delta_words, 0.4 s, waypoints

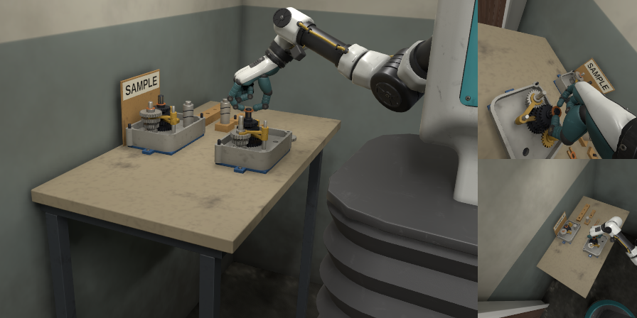R 35 348 1225, -4 100 5, -99 -4 -12, 10, tips 17 29 107, 18 63 108, 7 45 63, -10 42 56, -22 41 51. Base. Camera 1261, 1 36 93, 100 -4 0

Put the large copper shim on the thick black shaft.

R right 0 tipnear 2 tipright 2 close 10t501504498i501495497m500500500r499500501l500500500 B500500500
